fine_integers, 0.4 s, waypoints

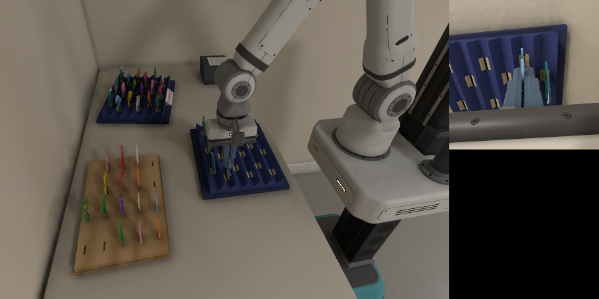R 469 37 89, -1 -1 -100, 100 -2 -1, 2. Base. Camera 621 550 590, -20 -73 -65, -97 22 6
46883,3712,8853,22375,22021,-147,152,0,0,0

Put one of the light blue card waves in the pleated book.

46880,3767,6954,22358,22009,-113,0,12,-3,3
